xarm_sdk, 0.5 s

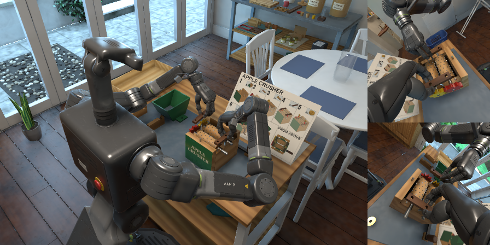R 464 -99 194, 0 0 -100, -1 100 0, 15, tips 15 32 124, 24 61 125, 6 61 125, -10 42 56, -22 42 51. L 480 51 214, -10 -1 -100, -13 99 0, 15, tips 15 -33 124, 23 -62 125, 7 -63 125, -10 -42 56, -22 -41 51. Base. Camera -295 -637 1035, 53 55 -65, 72 -69 0
right.set_servo_cartesian([463.8, -99.4, 193.6, -179.8, 0.0, -179.4])
right.set_gripper_position(129)
right.move_thumb(15.2, 31.5, 124.1)
right.move_index(24.1, 61.0, 125.1)
right.move_middle(6.2, 61.1, 125.3)
right.move_ring(-10.4, 41.9, 56.2)
right.move_little(-21.9, 41.6, 50.7)
left.set_servo_cartesian([479.9, 50.5, 214.1, -179.9, -5.7, -172.7])
left.set_gripper_position(129)
left.move_thumb(14.9, -32.8, 124.1)
left.move_index(23.3, -62.1, 125.2)
left.move_middle(6.7, -62.5, 124.9)
left.move_ring(-10.4, -42.1, 56.2)
left.move_little(-21.9, -41.4, 50.9)
base.move(0.0, 0.0, 0.0)

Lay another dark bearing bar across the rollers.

right.set_servo_cartesian([464.0, -99.6, 193.6, -179.8, 0.0, -179.4])
right.set_gripper_position(1)
right.move_thumb(17.1, 53.3, 116.0)
right.move_index(21.6, 50.5, 121.2)
right.move_middle(5.6, 50.3, 120.7)
right.move_ring(-10.6, 42.2, 56.0)
right.move_little(-21.5, 41.6, 50.6)
left.set_servo_cartesian([463.2, 40.4, 193.2, -179.9, -6.5, -179.2])
left.set_gripper_position(1)
left.move_thumb(17.2, -55.3, 115.3)
left.move_index(21.6, -50.2, 121.3)
left.move_middle(6.0, -52.5, 120.8)
left.move_ring(-10.6, -42.3, 56.0)
left.move_little(-21.5, -41.4, 50.8)
base.move(-0.2, 0.1, 0.0)
